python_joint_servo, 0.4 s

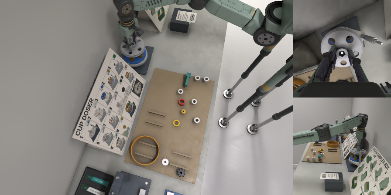R joints 11 106 -86 52 100 -103 65, 851 182 163, 0 0 -100, -37 -93 0, 33. Torso joints 605. Base. Camera 537 753 961, 17 -35 -92, -95 -29 -7
arm.servo_j([0.193, 1.844, -1.496, 0.916, 1.745, -1.795, 1.128])
arm.gripper.move(0.033)
torso.move(0.605)
base.move(0.000, 0.000, 0.000)

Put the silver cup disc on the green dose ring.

arm.servo_j([0.195, 1.844, -1.502, 0.919, 1.752, -1.789, 1.130])
arm.gripper.move(0.023)
